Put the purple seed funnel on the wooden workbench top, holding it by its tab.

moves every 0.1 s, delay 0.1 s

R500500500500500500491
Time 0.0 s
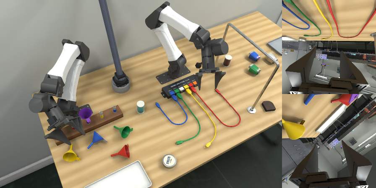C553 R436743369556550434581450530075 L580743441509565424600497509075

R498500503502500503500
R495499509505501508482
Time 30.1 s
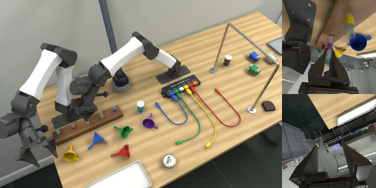C553 R412742345545563437589476540075 L433751406454579459571504429014

hold
hold
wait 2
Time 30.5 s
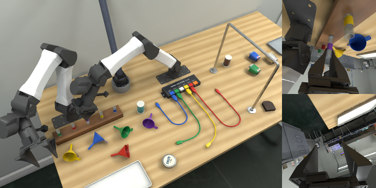C553 R412742345545563437589476540075 L433751406454579459571504429014

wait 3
L508504512
L508505513504500497500
hold
L508505513
hold
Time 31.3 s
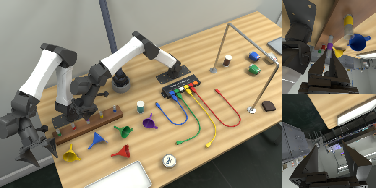C553 R412742345545563437589476540075 L433752406454579459571504429014

hold
hold
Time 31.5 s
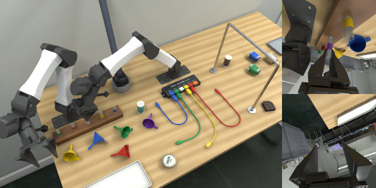C553 R412742345545563437589476540075 L433752406454579459571504429014

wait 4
L508511512505500495500
L508520512506500494500
L507524511
L507527510506500493500
L506530509
L505532508
L505535507
L505537507
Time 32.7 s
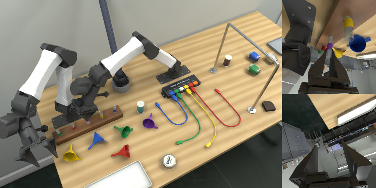C553 R412742345545563437589476540075 L433753406454579459571504429014

L505535506
L504529506
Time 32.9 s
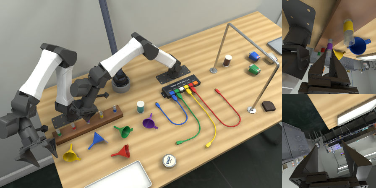C553 R412742345545563437589476540075 L433756406456581460571504429014

L504525506
hold
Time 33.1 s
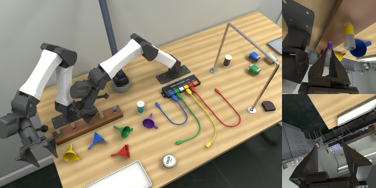C553 R412742345545563437589476540075 L433757406456581461571504429014

hold
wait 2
L505523507504500495520
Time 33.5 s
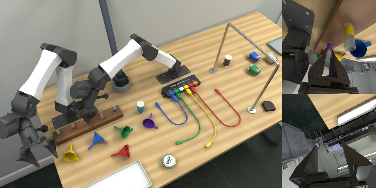C553 R412742345545563437589476540075 L433757406456581461571504429014

hold
hold
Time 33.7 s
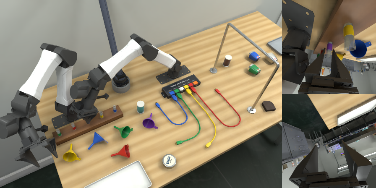C553 R412742345545563437589476540075 L433758406456581461571504429034

hold
L504520506
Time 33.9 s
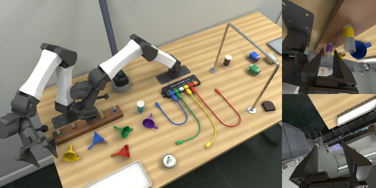C553 R412742345545563437589476540075 L433758406457581461571504429034

L504519506
hold
L505519507
L506509507
L506490507503500498500
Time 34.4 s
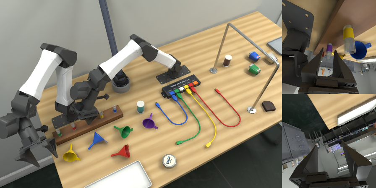C553 R412742345545563437589476540075 L433758406457581461571504429034

L510475511503500497500
L516463516505501494500
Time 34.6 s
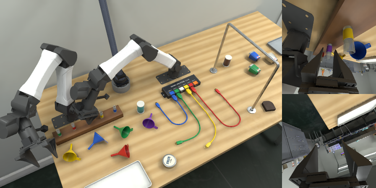C553 R412742345545563437589476540075 L434759407458583462571504429034

L522449517507502492500
L527439516508503491500
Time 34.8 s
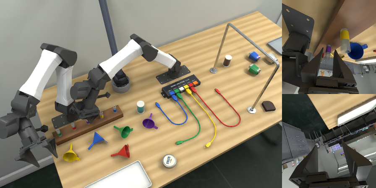C553 R412742345545563437589476540075 L436755408460584464571503429034

L536436513508504491500
L545439509507505493500
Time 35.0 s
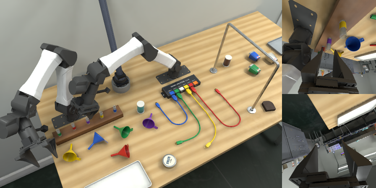C553 R412742345545563437589476540075 L437743408460584464570503429034

L553458505507504493521
L560480499506503493500
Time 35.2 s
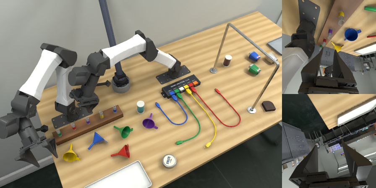C553 R412742345545563437589476540075 L441736409460585465569504428041

L557489497505501494534
L548488499
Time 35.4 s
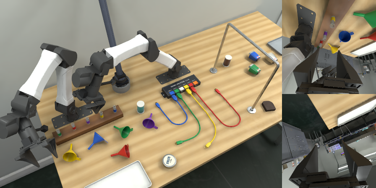C553 R412742345545563437589476540075 L447736408463587468570503428066

L534488502501501499500
hold
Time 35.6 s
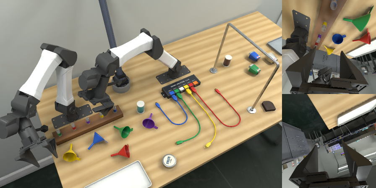C553 R412742345545563437589476540075 L455735407466589469571502429075

L509492503
hold
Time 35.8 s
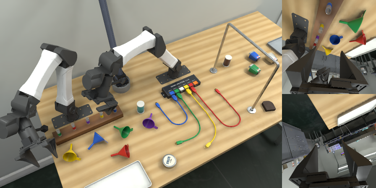C553 R412742345545563437589476540075 L457735408467589470570502429075

hold
hold
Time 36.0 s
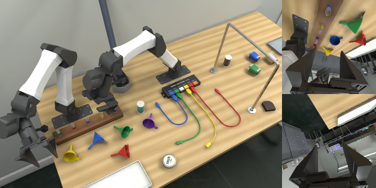C553 R412742345545563437589476540075 L457735408467590470570503429075

hold
hold
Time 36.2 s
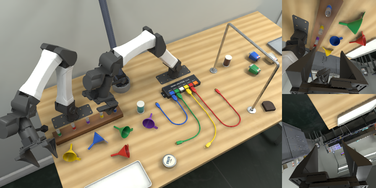C553 R412742345545563437589476540075 L457735408467590471570503429075

hold
hold
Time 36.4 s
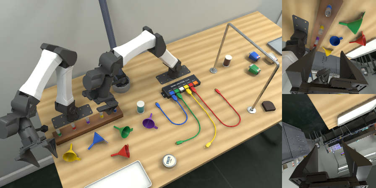C553 R412742345545563437589476540075 L457735408467590471570503429075

hold
hold
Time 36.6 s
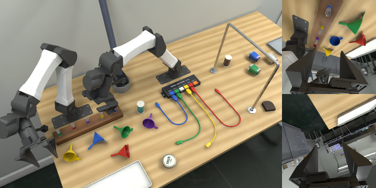C553 R412742345545563437589476540075 L457735408467590471570503429075

hold
hold
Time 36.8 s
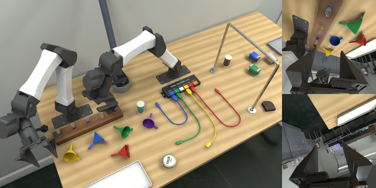C553 R412742345545563437589476540075 L457735408467590471570503429075

done
